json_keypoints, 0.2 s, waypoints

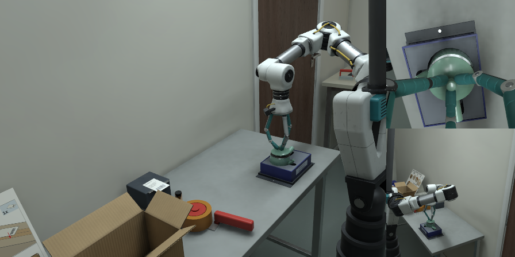R 358 -28 915, 0 0 -100, 84 -54 0, 10, tips 0 -10 199, 10 6 200, -11 6 199. Base. Camera -366 1023 1529, 71 -60 -38, -67 -74 -8
{"arm": {"points": [358.8, -27.9, 1035.1, 345.6, -19.9, 915.2, 370.9, -36.1, 915.1], "thumb": [0.0, -10.0, 198.9], "index": [10.2, 6.2, 199.6], "middle": [-10.6, 6.5, 199.3]}, "base": [0.0, 0.0, 0.000]}

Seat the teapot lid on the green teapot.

{"arm": {"points": [358.4, -28.6, 1024.8, 349.6, -23.0, 904.9, 366.4, -33.8, 904.8], "thumb": [0.0, 3.0, 194.5], "index": [-8.1, -4.0, 191.6], "middle": [6.4, -3.4, 191.7]}, "base": [0.0, 0.2, 0.000]}
